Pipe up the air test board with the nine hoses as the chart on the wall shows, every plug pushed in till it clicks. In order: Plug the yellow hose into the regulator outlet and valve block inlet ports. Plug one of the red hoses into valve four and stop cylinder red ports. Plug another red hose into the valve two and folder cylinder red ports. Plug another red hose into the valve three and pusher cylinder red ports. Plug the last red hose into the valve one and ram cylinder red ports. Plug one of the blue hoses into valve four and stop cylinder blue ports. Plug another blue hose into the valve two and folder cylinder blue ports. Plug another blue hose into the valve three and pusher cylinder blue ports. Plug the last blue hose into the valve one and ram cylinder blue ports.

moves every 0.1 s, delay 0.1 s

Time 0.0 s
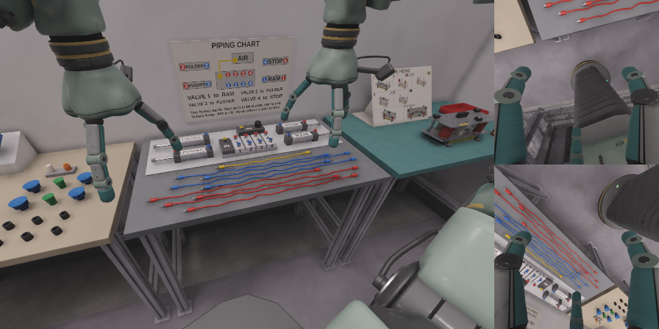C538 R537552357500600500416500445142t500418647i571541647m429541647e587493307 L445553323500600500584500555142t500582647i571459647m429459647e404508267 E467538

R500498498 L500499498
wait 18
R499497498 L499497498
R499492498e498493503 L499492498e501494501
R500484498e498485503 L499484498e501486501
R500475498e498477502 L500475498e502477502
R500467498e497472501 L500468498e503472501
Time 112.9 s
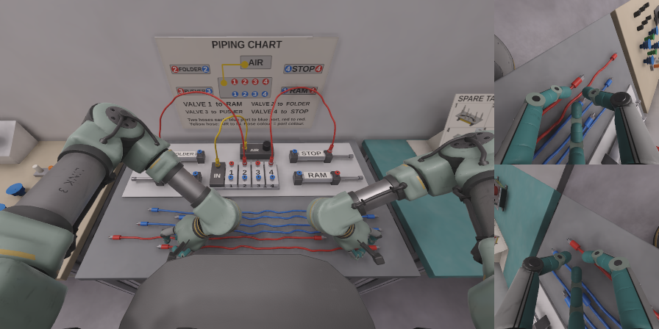C550 R583656304567574500426567499021t500482647i516509646m484509646e600571308 L441655305433574501426433502021t500519646i516491647m484491646e428569324 E500550

R514518497e518524479 L486519498e481522491
R508515498500497500500 L492516498
R504512499 L496513499
R501508499 L499508499
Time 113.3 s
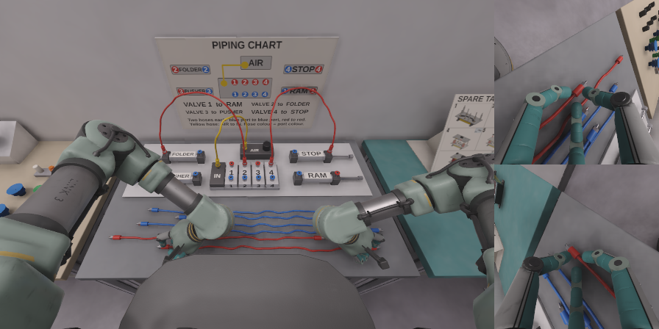C550 R587661304567574503426567497021t500482647i516509646m484509646e604577303 L437661304433574501426433501021t500519646i516491647m484491646e424574322 E500550

R500505499t500504500i497499500m503498500 L499506499t500496500i496502500m503502500
R499503499t500505500i496498500m504498500 L500503499t500495500i495502500m504502500
R499502499t500505500 L499503499i495502500m504502500
R499502499t500505500i497499501m504499501 Lt500495500i495502500m504501500
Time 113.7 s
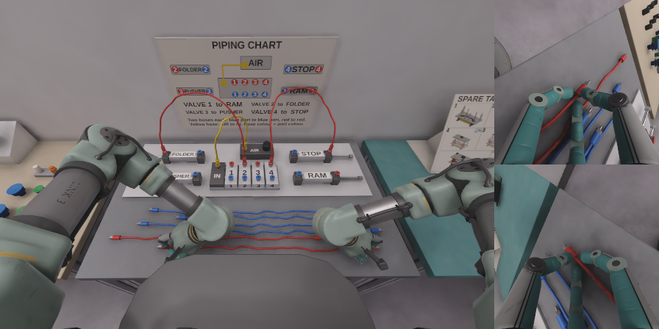C550 R587663304567574503426567496013t500486647i514507646m487506646e605579302 L437663305433574501426433501013t500515646i512493647m486493646e424576321 E500550

Rt500505500i497499501m504499501 L499502499t500495500i496502500m505501500
Rt500500499i497499501m504499501 Lt500495500i496502500
R500500498t500499499i496499500m505499500 L499500498t500501500i496502500m505501500
R500495498i495499500m506498500 L499496498i495502500m505501500
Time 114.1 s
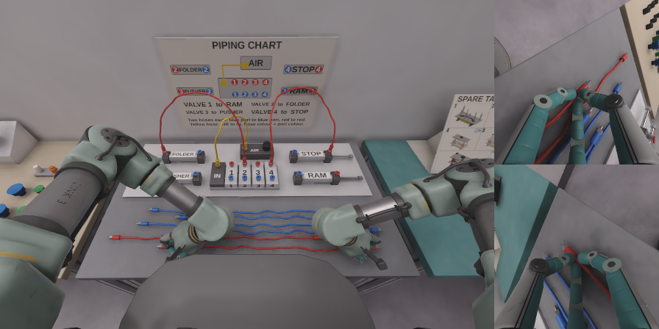C550 R587663304567574503426567496007t500487647i511504647m491504647e604580303 L437663305433574501426433501006t500512647i509496647m489496647e424577321 E500550

R500489498i494499500 L498489498i494502500m506501500
R499478499500500502500i494499499m507498499 L499479499500500498500i493503499m507502499
R497470499500500504500i492497498m504499498 L501470499500500495500i497502498m508503498
R496465499500501507500t500503499i492496496m509496496 L503466499500500492500t500495498i491505495m510504495e480472502
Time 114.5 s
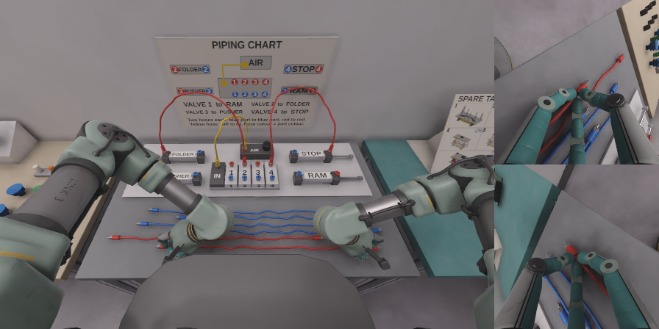C550 R586660303566575503425566496006t500487646i510505649m492504649e605577302 L437660304434575501425434501006t500513647i508496649m489496649e424574321 E500550

R495465498500501509500t500512494i480490487m520489487 L505466498500500490500t500486493i479511485m521510486e477473500
R494470498500500509500t500504500i496499498m505499498 L504471499500500491500t500477486i467517473m531516474e478479498
R494477499500500508500t500499501i493499497m507499497 L504477499500500492500t500477485i464518468m534517469
R496486499t500509495i479492487m520491486 L502486499t500481487i465516469m534515471
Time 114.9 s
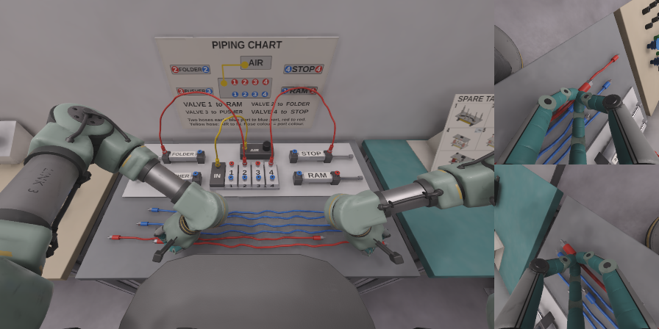C550 R584649303557582503418558496002t500491646i510502648m492502648e612568300 L440649305443582501418443501000t500505643i507500647m492500647e416564322 E500550

R498493500500500503500t500520487i467484473m533483472 L501493499t500481487i464517468m534515470
R499497499t500525482i462481464m538481463 Li464517467m535516469
Rt500522484i463483465m538482464 Lt500480486i463518465m536516467
Ri463483466m538482465
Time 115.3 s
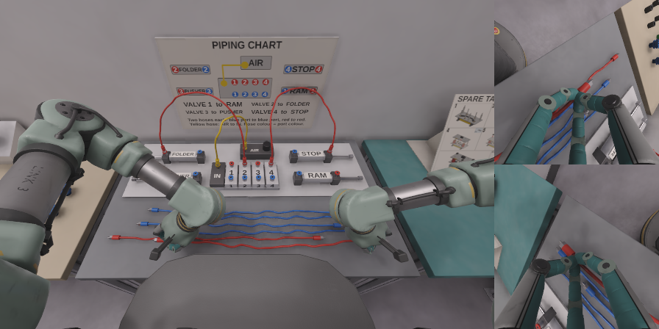C550 R584647303555583503417555496000t500494643i507500647m493500647e614566298 L440647304444583501417444501000t500504643i507499647m492499647e415563322 E500550

Rt500521485
hold
Rm538482464
hold
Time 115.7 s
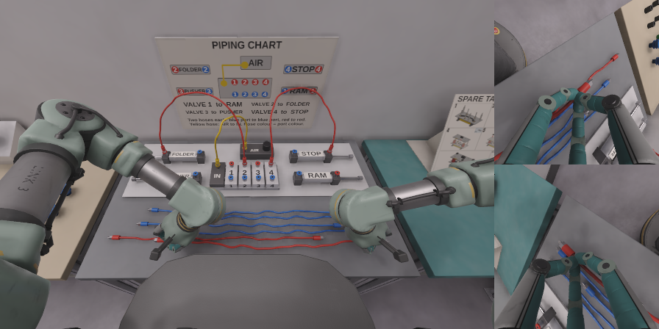C550 R584647303555583503417555496000t500495643i508500647m493500648e613566298 L440647304444583501417444501000t500504643i507499647m492499647e415563322 E500550

hold
R499496499501501502500 L499496499501499497500
R500492499502502506500 L499492499502497494500
R499485502503504511500 L497485500504494489500
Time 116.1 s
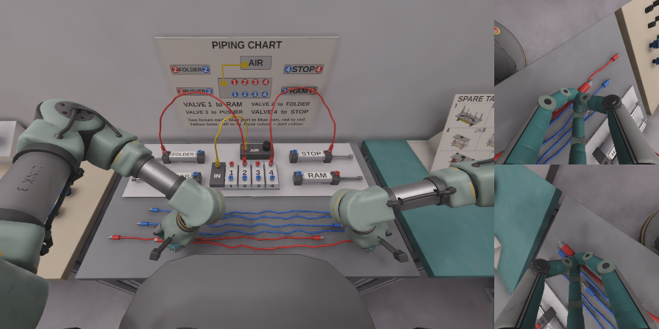C550 R584647303554584503416554497000t500495643i508500647m493500647e614566298 L440647304445584501416445501000t500504643i507499647m492499647e415563322 E500550

R498479506505505516500 L495480501505492485500
R495475511506506519500 L492476505507491482500
R492474516507507521500 L489476509507490480500
R486473518507507522500 L486475515508490480500
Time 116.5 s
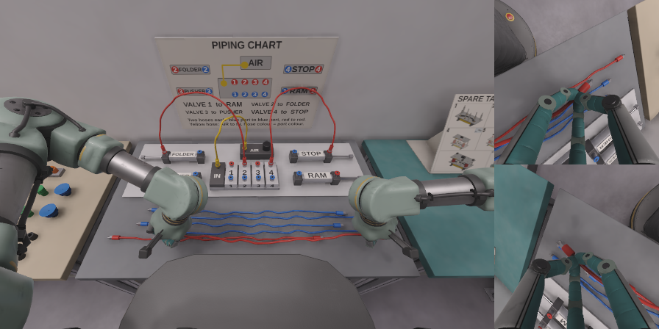C550 R583641306539592505408539505000t500495643i508500647m493500647e622563289 L439641305460592502409460490000t500504643i507499647m492499647e402558317 E500550

R481473519507507522500 L483475520507490480500
R476474518507506522500 L481475522507490480500
R472475517507506522500 L479476521507490480500
R469477516507507522500 L479478518508490480500
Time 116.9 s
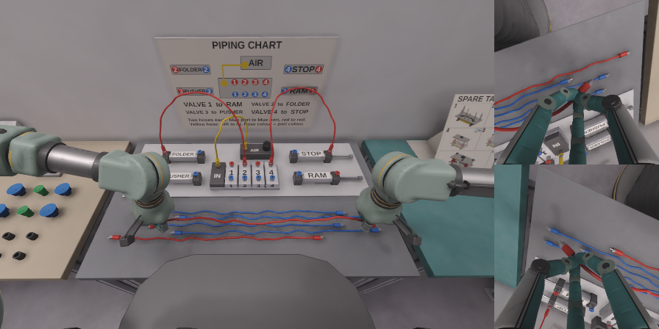C550 R576633313516598510402514514000t500495643i508500647m493500648e629559280 L435633312482598506404484477000t500504643i507499647m492499647e381555304 E500550

R467478516507507522500 L479479514508490480500
R465482515507507522500 L481482512508490480500
R464486514507507522500 L482486511508490480500
R462490513507507522500 L483490510508490480500
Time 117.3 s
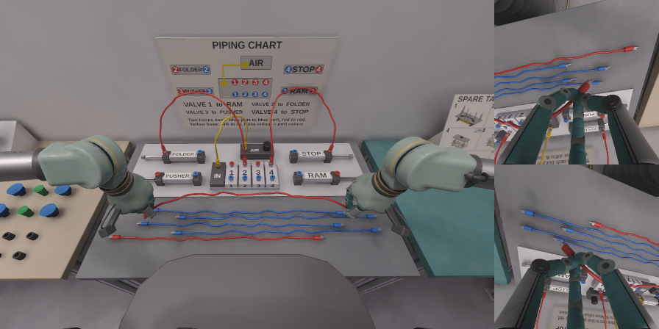C550 R565627319492598517403488522000t500495643i508500647m493500648e631557277 L429627318503599513407508465000t500504642i507499647m492499647e365554285 E500550

R462493513507507522500 L484493510508490480500m536517466
R461496512507506522500 L485496509508490480500
R460498511507506522500 L486497509508490480500
R459499510507506522500 L487499508508490480500
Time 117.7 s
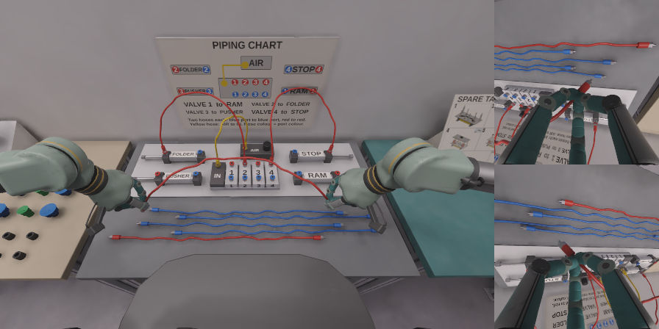C550 R550625324468591527413461528000t500495643i508500647m493500648e631562277 L424625322526593525417535456000t500504642i507499647m492499647e355556264 E500550

R458499510507507522500 L487499509508490480500
R458499509507507522500 L488500508508490480500
R458500508507507523500 L489499508508490480500
R457500506507506523500 L490499508508490480500
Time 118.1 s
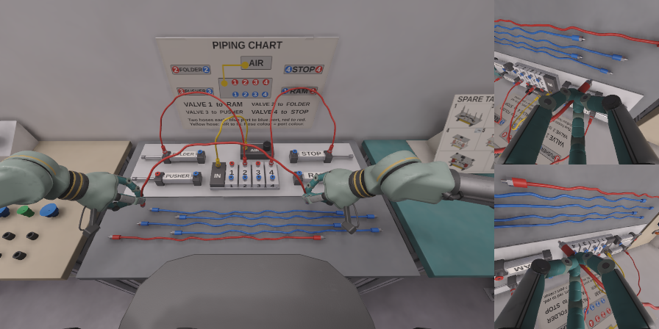C550 R537625328452580536425441531000t500495643i508500647m493500648e629567278 L421625325541584535431553451000t500504642i507499647m492499647e352556255 E500550

R457501505507507522500 L490499509507490480500
R456500508507506520500 L488500513507491482500
R456500513506506518500 L485500519506492484500
R459501526504504513500 L484501530505494489500
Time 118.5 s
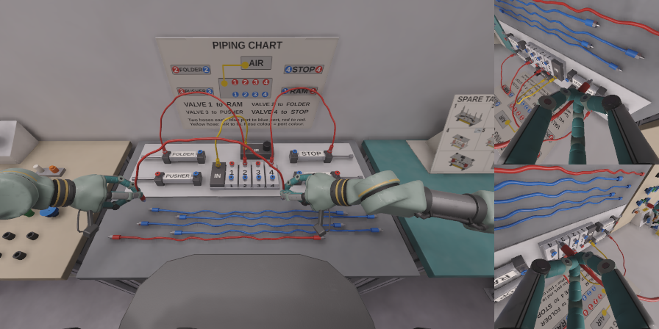C550 R522625331437563545444423530000t500495643i508500647m493500648e625579279 L417625329553571546450570450000t500504642i507499647m492499647e351556248 E500550

R464503540t500520486 L483503542
R474506554 L488506549
R484509562 L494509549
R493512564 L499512545
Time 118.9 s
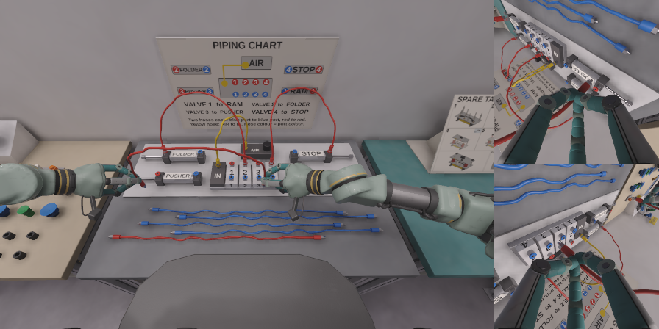C550 R510627347433556548452418530000t500495643i508500647m493500648e613588290 L412627345557565550457576450000t500504642i507499647m492499647e353560256 E500550

R498513564 L501513541
R501512558 L501512536
R501510551e477481530 L501510530
R501508540 L501508523
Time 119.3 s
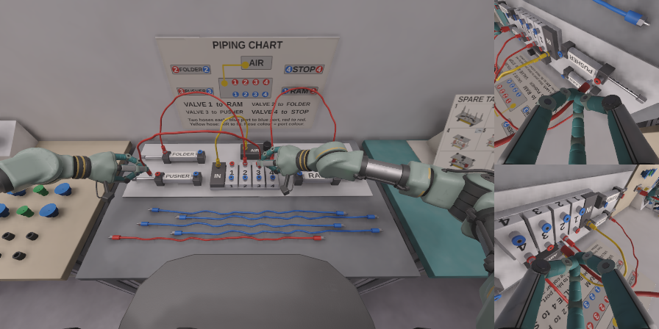C550 R509631367433556548452417530000t500495643i508500647m493500648e606584300 L412632358557565550457576450000t500504642i507499647m492499647e357565267 E500550

R501505530 L501506517
R501503518 L501503510e506503513
R501500508
hold
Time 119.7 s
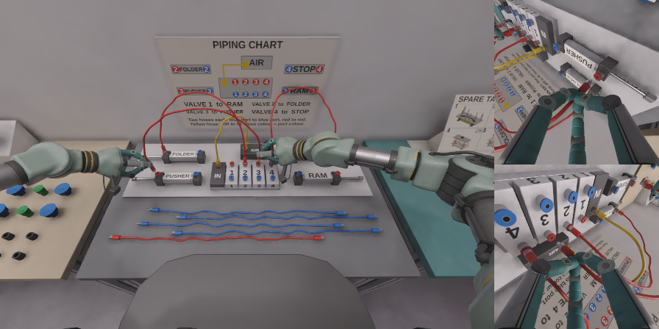C550 R509633375433556548452417530000t500495643i508500647m493500648e602580304 L412634362557565550457575450000t500504642i507499647m492499647e359567270 E500550

hold
L501498499
hold
hold
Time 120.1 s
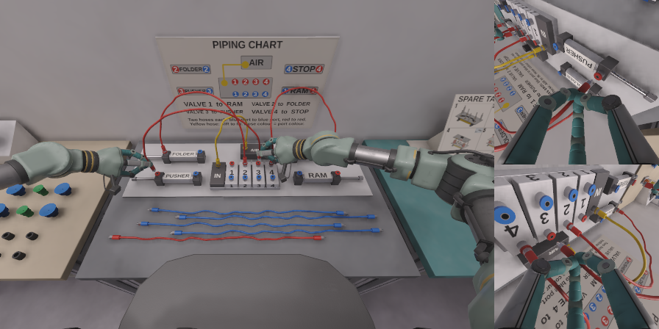C550 R509633376433556549452417529000t500495643i508500647m493500648e602579305 L412634363556565551457576450000t500504642i507499647m492499647e359566271 E500550

hold
R502499498 L503498499
R503499497
L503497499
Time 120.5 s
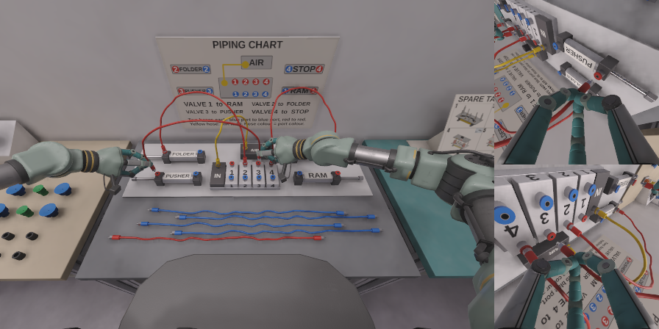C550 R509633375433556549452417530000t500495643i508500647m493500648e602579305 L413634363556565551457576450000t500504642i507499647m492499647e359566271 E500550

hold
hold
hold
hold
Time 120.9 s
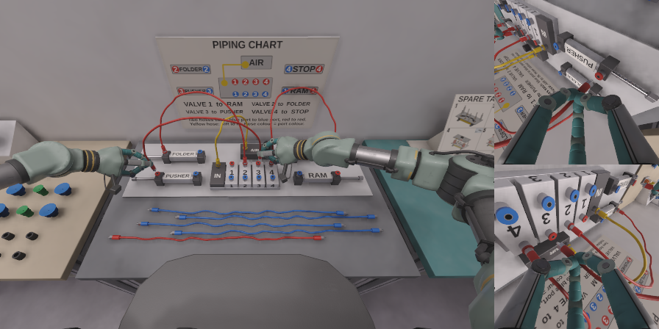C550 R510633375433556549452417530000t500495643i508500647m493500648e602579305 L413633363556565551457575450000t500504642i507499647m492499647e359566271 E500550

hold
hold
hold
hold
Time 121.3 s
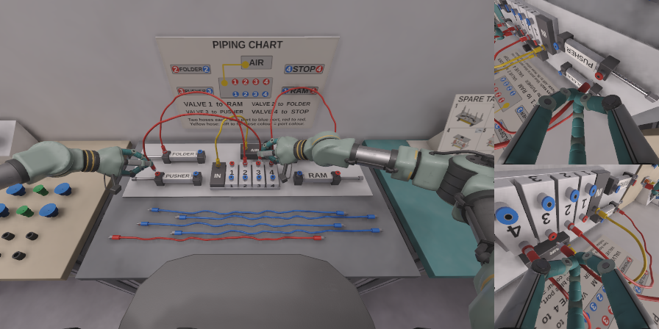C550 R510633375433556549452417530000t500495643i508500647m493500648e602579304 L413633363556565551457576450000t500504642i507499647m492499647e359566271 E500550

hold
hold
hold
hold
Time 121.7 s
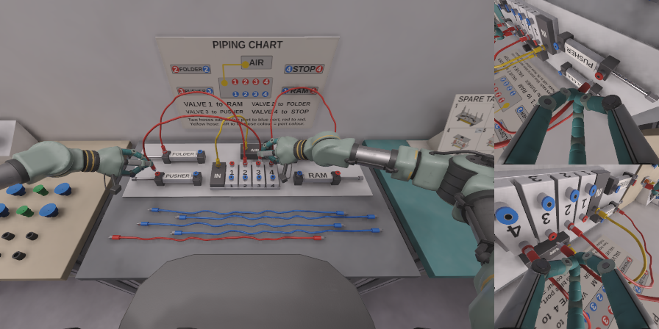C550 R510633375433556549452417530000t500495643i508500647m493500648e602579304 L413633363556565551457576450000t500504642i507499647m492499647e359566271 E500550

R500493498
R500487498
R500481498
R501481498
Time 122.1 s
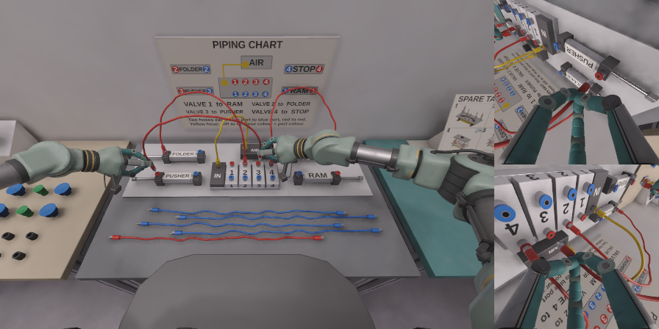C550 R510631375433556549452417529000t500495643i508500647m493500648e602579305 L413633363556565551457576450000t500504642i507499647m492499647e359566271 E500550

R501486498
hold
hold
R500498498
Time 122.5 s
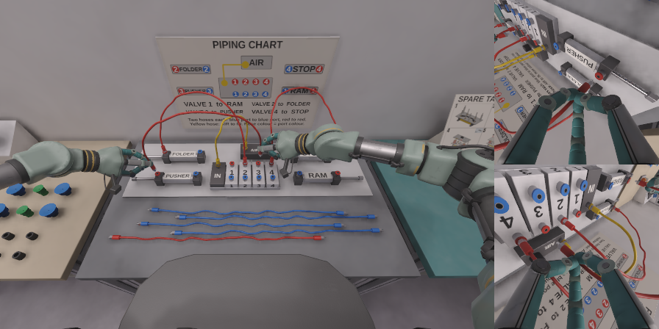C550 R510627375433556549452418530000t500495643i508500647m493500648e603576305 L413633363556565551457576450000t500504642i507499647m492499647e359566271 E500550

hold
hold
R501507498 L500503498499500501500
R501515497499500501500 L499507498498500502500
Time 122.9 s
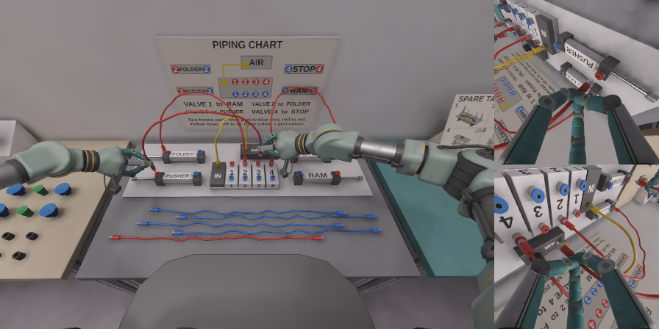C550 R510627375433556549452417529000t500495643i508500647m493500648e603576305 L413634363556565550457575450000t500504642i507499647m492499647e359566271 E500550

R502523496 L500509500497500504500
R501524497498500502500 L502507503497500504500
R500519500498500502500 L503504505
R500513503497500502500 L503503504
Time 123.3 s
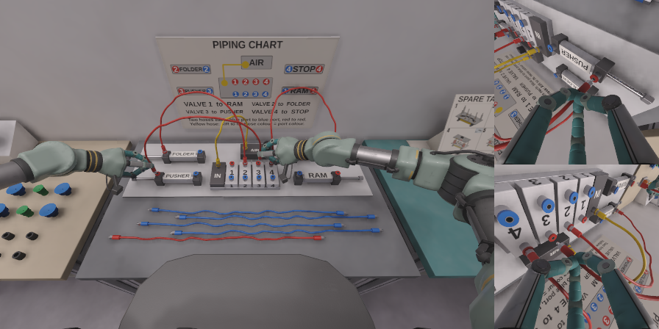C550 R510635375432556547453417531000t500495643i508500647m493500648e602580305 L413637364554569548454572448000t500504642i507499647m492499647e361566274 E500550

R499506505 L502503503
R499503505 L502502502
R498503503 L502503502
R498502502 L502502502
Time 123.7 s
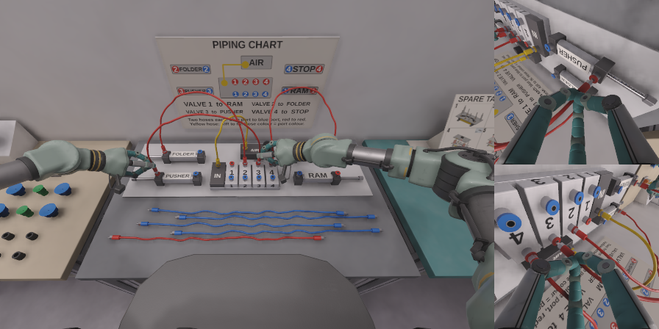C550 R509637377432556546454417533000t500495643i508500647m493500648e600578307 L413638365554569548454572448000t500504642i507499647m492499647e361567275 E500550

R499503502 L502503501
R499503502 L502503500499500501500
R499503501 L503502499495501506500
R499504500499500499500 L503501499491501512500
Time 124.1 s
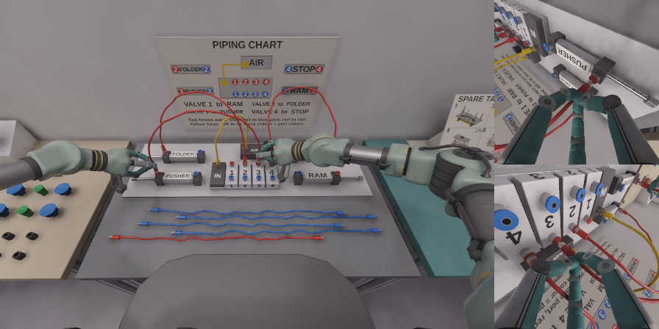C550 R509638378432556546454417533000t500495642i508500647m493501648e598578308 L413639366553570547453571447000t500503642i507499647m492498647e362568277 E500550

R499503499495500494500 L503499499487501516500
R499501498491500487500 L503500499485501518500
R499500497487500482500 L502500499484500519500e519476534
R499499497486500479500 L502501499484500519500
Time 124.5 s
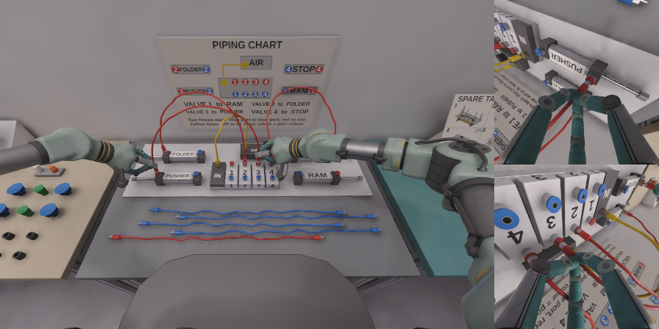C550 R508639379436564543448423537000t500496642i508500647m493501648e596576310 L414639366542583537443556440000t500503642i507498647m492498647e364562283 E500550

R499500497485500478500 L501500499484500520500
R499500497486500478500 L501501499485501519500
R499501497485500478500 L500501498489500514500
R499502498485500478500
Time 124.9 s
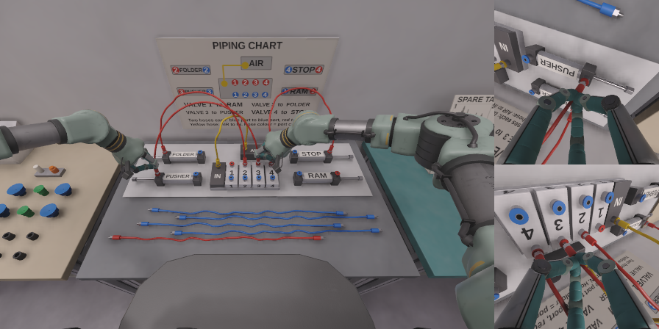C550 R508639378455584530431446549000t500496642i508501647m493501648e585563318 L414639366522595521433530432000t500502642i506498647m493497647e373554295 E500550

R499502498485500477500
R499502497486499478500
R499502497490499484500
hold
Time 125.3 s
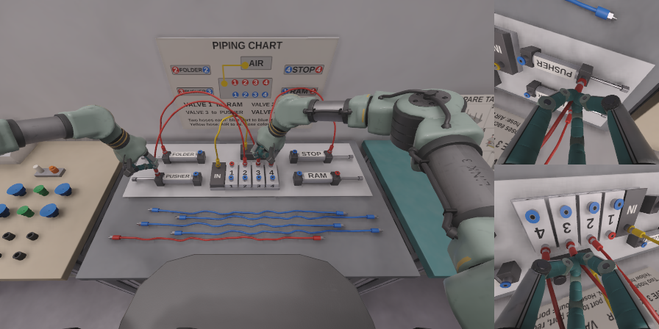C550 R508639378474595518422468554000t500497642i507501647m494502648e574558323 L414639365520596520433528431000t500502642i506498647m493497647e373554296 E500550

hold
hold
hold
hold
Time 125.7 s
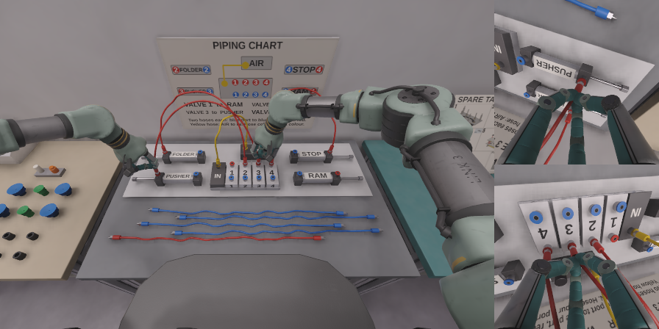C550 R508639378478596515421473555000t500497642i507501647m494502648e569557324 L414639365519596520433528431000t500502642i506498647m493497647e373554296 E500550

hold
L499504498
L499505498
R501505498 L500507498
R501506499 L500510497
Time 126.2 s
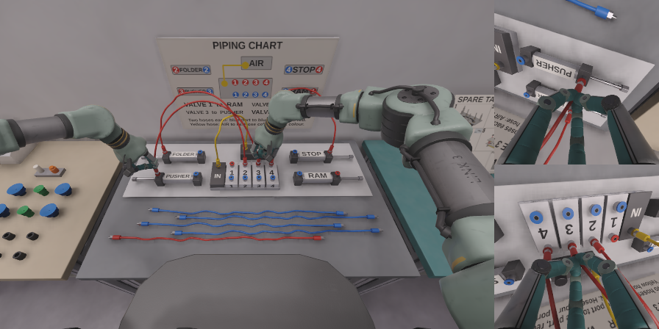C550 R508639378478596515421474555000t500497642i507501647m494502648e569557324 L413639366520596520433528431000t500502642i506498647m493497647e374554296 E500550

R500509499 L499512497
R501511499 L498514497
R502514499499500499500 L497516497t500485490i467518470m532517472
R502516499 L497518496t500489493i471516476m528515477
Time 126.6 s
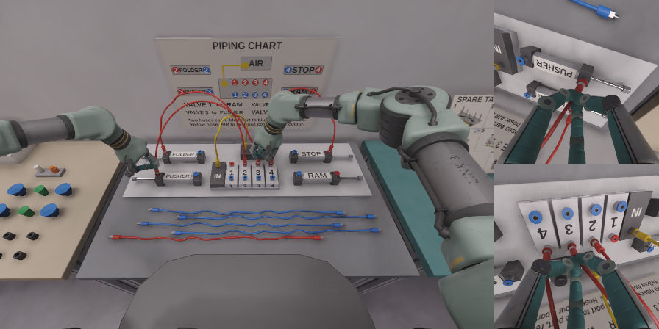C550 R507640379478596515421473555000t500497642i507502647m494502647e568558325 L414640367520596520433529432000t500502642i506497647m493497647e374555297 E500550

R502518498 L496518496t500492496i475514482m523513483
R502519498t500517488i465482468m536481467 Lt500496498i480511486m518510487
Rt500515490i467483471m534483470 L496517496497501502500t500500501i484508491m513507492
R502515497t500511493i471486477m530485476 Lt500503502i489506494m509505495
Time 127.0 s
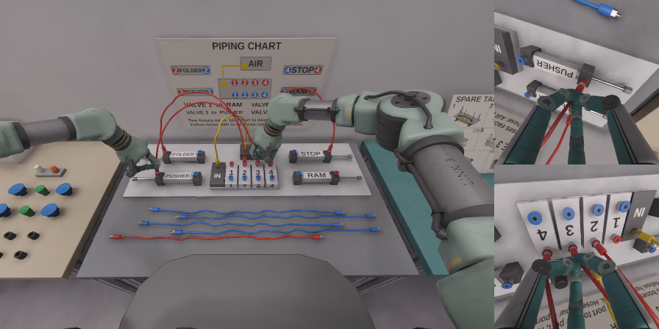C550 R507641380478596516421473555000t500497642i507502647m494502647e567560326 L414641367521596521433529432000t500503642i507497648m493496647e374556298 E500550

Rt500507496i476488483m525487482
Rt500504498i480491487m521490487 Li488507493m511507494
Rt500500501i486494492m515493492 Lt500501501i486508493m512508493
Rt500497502i489496495m511495495 Li485509491m513508492
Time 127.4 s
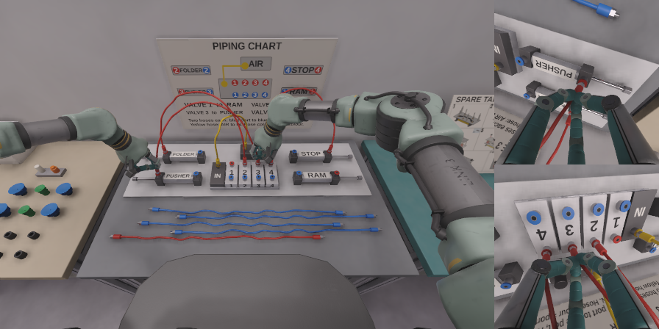C550 R507642380477596516421472555000t500496642i508502647m493502648e568560326 L414641368520596521433529432000t500503643i507495648m492495647e374556298 E500550

Lt500499500i484510491m514509492
Rt500499500i488495494m512494494 Lt500499499i483511490m515509491
Rt500501500i487494493m513494493 Lt500498499i482511489m516510490
Rt500502499i486494492m514493492 Lt500497498i481512488m517511489
R501510497i485493491m515492491 L497510496i480512487m519511488
R501505497t500503499i484492491m517492491 L499505496t500496498i479513486
R501500497t500504498i483492490m518491489 L499501496t500495497i478513485m521512486
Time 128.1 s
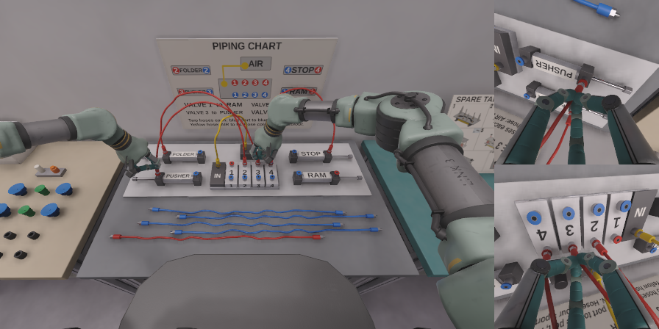C550 R508642380478596516421473555000t500494643i508503648m493503648e568560326 L414641368520596520433529432000t500503642i507495648m492495647e374556298 E500550

R501497497 L499498496i477513485
R502497496i481491488m519490488 L499498496t500498499i482510488m516509489
Rt500505497m520490487 Lt500505502i494503495m505502496
Rt500506497i479490487m521490486 L500500497t500511504i505496498m496496499
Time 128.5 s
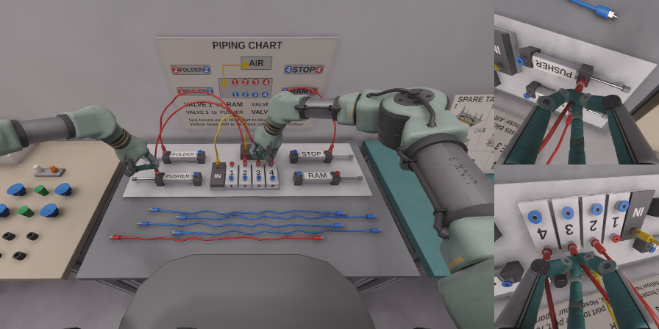C550 R508640378478597514421474555000t500494643i508502648m493502648e569558324 L414640366520596519432527432000t500504642i507497648m492497647e374554296 E500550

R501500497t500507496i478490486m522489485 Lt500512504i507495499m494495500
Rt500508496i477490485m523489484 Li507494499m494495500
Rt500509495i477489484m524488483 Li505496501m495496501
Ri476489483m525488482 Li502499500m498499500
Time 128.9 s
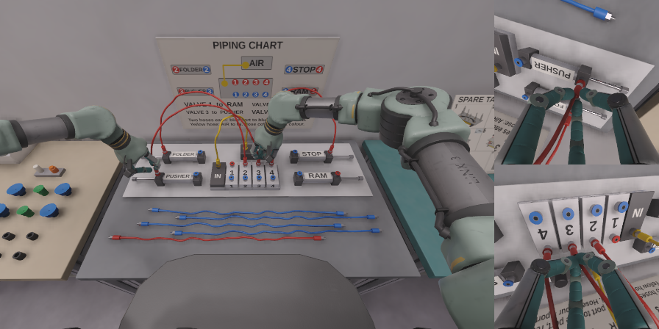C550 R508640378479597514421474555000t500495643i507502648m493502648e569557324 L414640365519596518432526431015t500516646i514492646m486492646e374554296 E500550

Rt500510494i475488482m526487481 Lm500500501
Rt500511494i474488481m527487480 L504496501i499501500m501500500
Ri473487480m528486479 L508495505t500498500m502501500
Rt500512493i472487479m529486478 L508495506t500495500i497502501m505503500
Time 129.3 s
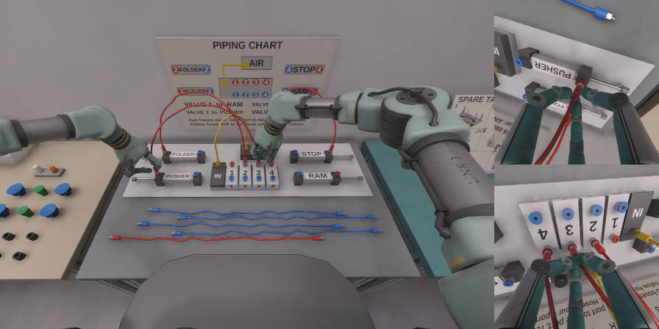C550 R508640377479597514421474555000t500495643i507502648m493502648e569557324 L414640365519596518432526431017t500516647i514492646m486492647e374554296 E500550

Ri472486478m530485477 Li496502500
Rt500513492i471486477m530485476 Lt500495500i496502500m505503500
Rt500513491i470485475m531484474 L502498499t500495500i495503500m505503500
Rt500514491i469485474m532484473 Lt500494499i496502500m505503499
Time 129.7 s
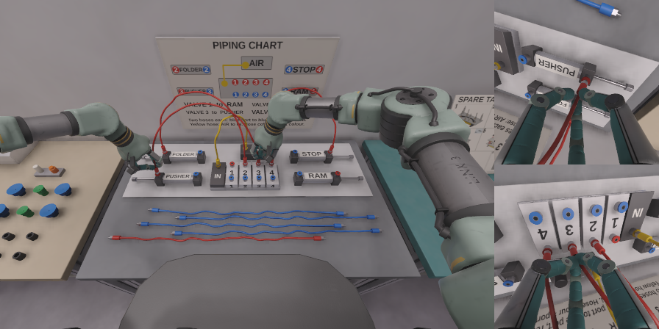C550 R508640377479597514421474555000t500496643i507501647m494502648e569557324 L415639367519596518432526431007t500512648i510494647m490494648e376554297 E500550

Rt500515490i468484473m533483472 Lt500493499i495502500m506504499
Ri468484472m533483471 Lt500492499i495503500m506504499
Rt500516490i467484471m534482470 Lt500497498i495503499m502502498
Rt500516489i466483470m535482469 Li493504499m502502498
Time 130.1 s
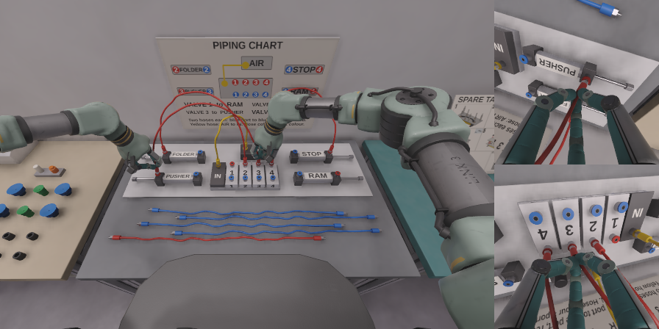C550 R508640378479597514421474555000t500496642i507501647m494502648e569558324 L416639367519596518432526431004t500511649i508495648m491494649e376554298 E500550

Rt500517488i465483468m536482467 Lt500485492i486508491m516510490
Ri465482467m536481466 Lt500474486i475515480m530517479
Rt500518487i464482466m537481465 Lm531517478
Ri464481465m537480464 Lt500481490i480511485m525513484
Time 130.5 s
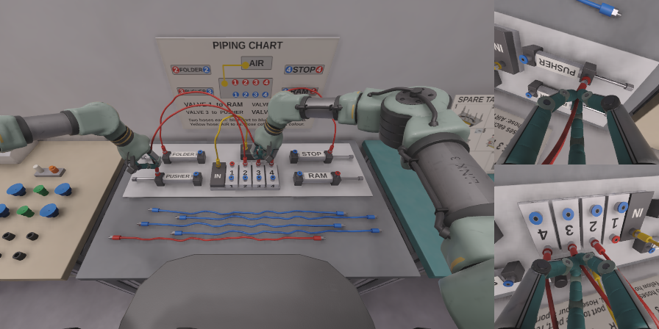C550 R508640378479597514421474555000t500497642i507502647m494502648e569558324 L416639367519596518432526431001t500508648i506497647m490495648e376554298 E500550

L502501499t500486493i485508490m520510489
Lt500490496i491505494m515507493
L502502499t500491496i492505495m514507494
L500502498
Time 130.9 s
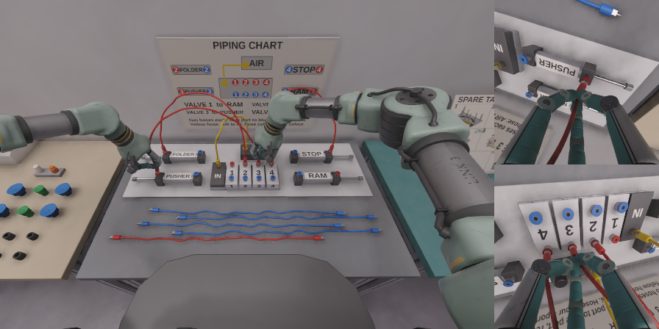C550 R508640378479597514421474555000t500497642i507501647m494502648e569558324 L416639367519596518432526431002t500508648i506496648m489495649e376554298 E500550

L498503496m514507493
L496504494
L495504492
L496504493
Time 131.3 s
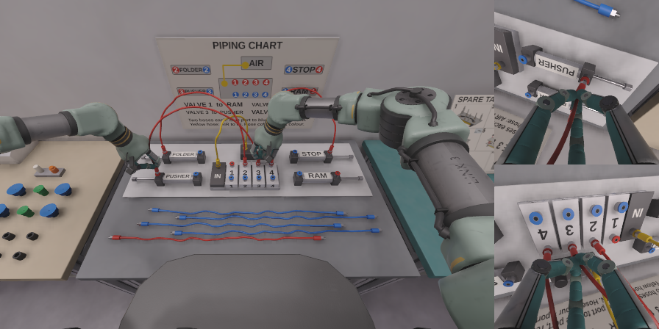C550 R508640378479597514421474555000t500497642i507502647m494502648e569558324 L414639366519596519432527432002t500508648i506496648m490494649e375554297 E500550

hold
Lt500490495i491506494m515508492
L500503497i489506493m516509491
Lt500489494i488507492m517509490
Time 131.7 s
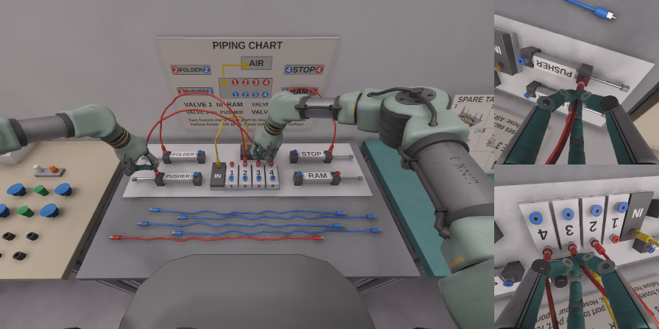C550 R508640378479597514421474555000t500497642i507501647m494502648e569558324 L414639366519596519432527432002t500508648i506496647m490494649e374554296 E500550

Lt500488494i487508492m518510490
Lt500489494i488507492m517510490
L501504498t500492496i492505495m514508493
L501505497
L501507497
L501509496t500491496i491506495
